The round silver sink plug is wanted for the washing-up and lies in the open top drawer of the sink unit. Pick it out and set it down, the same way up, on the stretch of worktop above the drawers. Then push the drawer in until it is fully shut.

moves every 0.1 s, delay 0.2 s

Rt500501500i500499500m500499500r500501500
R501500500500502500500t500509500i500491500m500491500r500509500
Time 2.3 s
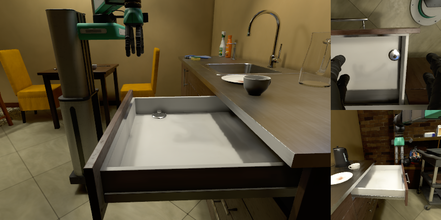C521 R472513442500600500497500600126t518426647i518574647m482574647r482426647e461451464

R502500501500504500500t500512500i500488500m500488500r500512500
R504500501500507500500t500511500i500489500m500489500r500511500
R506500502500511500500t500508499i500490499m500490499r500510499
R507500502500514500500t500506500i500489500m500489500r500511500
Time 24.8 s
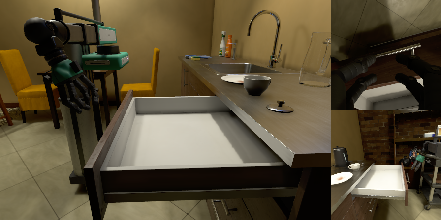C521 R436553397541591501519490598031t518476646i518524646m482524646r482476646e410496421

R500527500e500522500
R500526500e500522500
R500527500e501522500
R500526500e500522500
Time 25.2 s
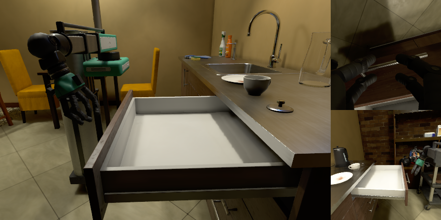C521 R436563397540591501519490598031t518476646i518524646m482524646r482476646e410506421

R500526500e500522500
R500525500e500522500
R500522500e498522500
R500516500e497518500
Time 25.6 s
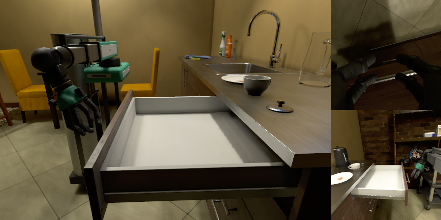C521 R436573397541591501519490598031t518476646i518524646m482524646r482476646e410516421

R500508500e498509500
hold
hold
R505500500
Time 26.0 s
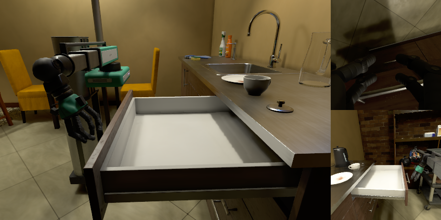C521 R436579397542591501519490598031t518476646i518524646m482524646r482476646e409523421

R511500500
R516500500
R521500500
R529500500
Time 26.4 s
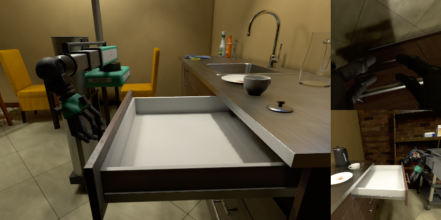C521 R439579397542591501519490598031t518476646i518524646m482524646r482476646e411523421

R539500500
R548500500
R553500500m500501501
R556500500
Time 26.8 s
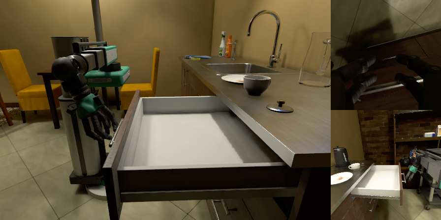C521 R452579398542591502518490598031t518476646i518524646m482523646r482476646e422523421

R557500500
R556500500m500502501
R556500500
R556500500
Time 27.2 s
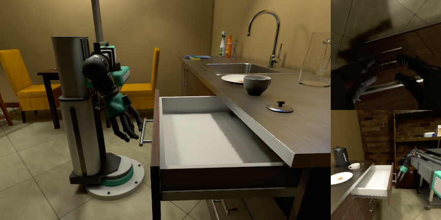C521 R475579398542591502518490598031t518476646i518524646m482523647r482476646e441523422

R557500500
R557500500
R556500500
R556500500
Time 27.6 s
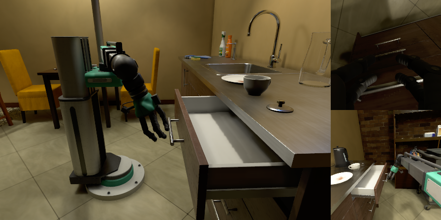C521 R498579399542591502518490598031t518476646i518524646m482524647r482476646e462523421

R555500500
R551500500
R545500500
R537500500m500501500
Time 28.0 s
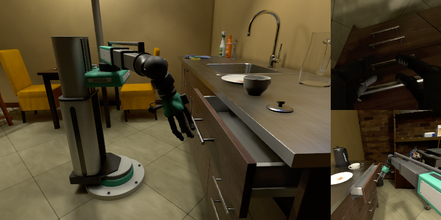C521 R524579400542591502518490598031t518476646i518524646m482524647r482476646e487523421

R530500500
R523500500
R518500500m500501500
R513500500
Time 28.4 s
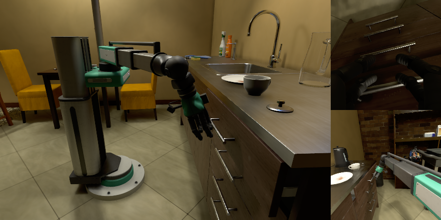C521 R536579400542591502518490598031t518476646i518524646m482524647r482476646e497523421

R509500500
R505500500
hold
Rm500501500
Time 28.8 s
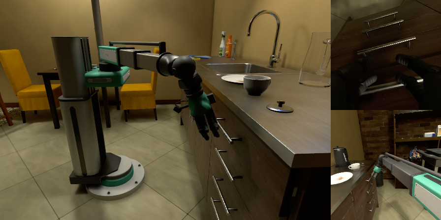C521 R541579400542591502518490598031t518476646i518524646m482524647r482476646e502523421

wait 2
R503500500
R505500500
R507500500
R506500500
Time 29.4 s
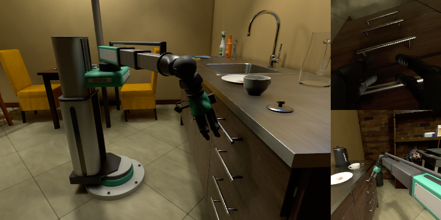C521 R541579400542591501518490598031t518476646i518524646m482524646r482476646e502523421

R505500500
R505500500m500499500
R506500500
R506500500
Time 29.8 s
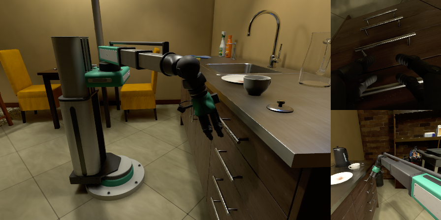C521 R544579400542591502519490598031t518476646i518524646m482525647r482476646e505523421

R506500500
R506500500
R508500500
R510500499
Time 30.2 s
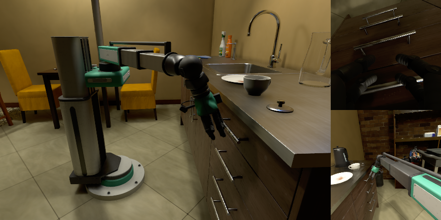C521 R546579401542591502518490598031t518476646i518524646m482523646r482476646e507523421

R501501500500500500500m500502501
R500500499m500503501
Rm500503501
Rm500503501
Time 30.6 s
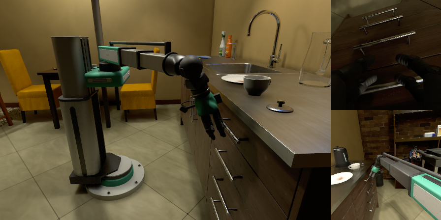C521 R546579401542591502517490598031t518476646i518524646m482522646r482476646e507523421

R502500500500501500500m500503501
hold
R501500500t500498500i500502500m500505501r500498500
R496500500500501499500t500489500i500511500m500515500r500490500
R488500500t500486500i500514500m500521500r500486500
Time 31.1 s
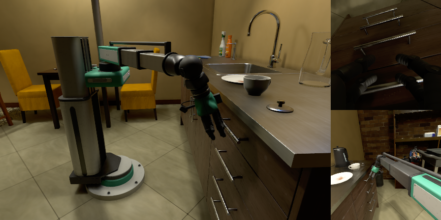C521 R546579400542591502518490598032t518476646i518524646m482524647r482476646e507523421

R475500500
R464500499m500505499
R458500499m500498500
R459500500m500496500
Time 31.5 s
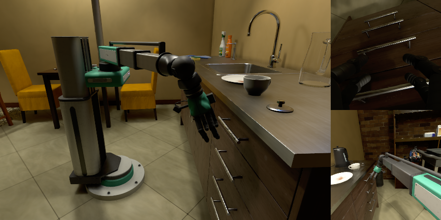C521 R538578400542591501519490598057t518463646i518536646m482542647r482464647e501523421

R464500500m500497500
R471500500
R479501500
R486501499
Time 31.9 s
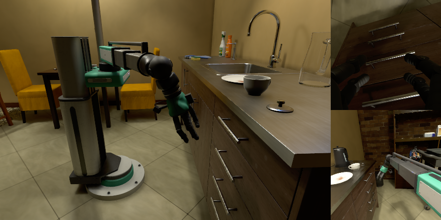C521 R521578400543590501519490598059t518462646i518538646m482539647r482462646e485523421

R493500499
R498500500
hold
hold
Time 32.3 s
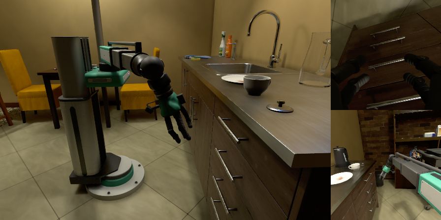C521 R516578399543590501519490598059t518462646i518538646m482538646r482462646e480523421

hold
hold
hold
hold
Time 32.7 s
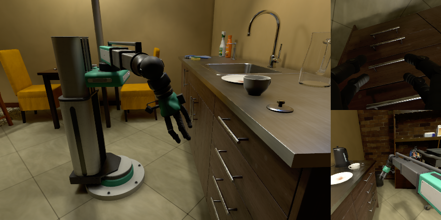C521 R516578399542591501519490598059t518462646i518538646m482538646r482462646e480523421

hold
hold
hold
hold
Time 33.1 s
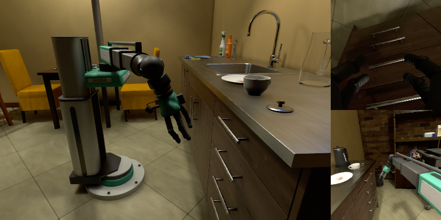C521 R516578399542591501519490598059t518462646i518538646m482538646r482462646e480523421

done
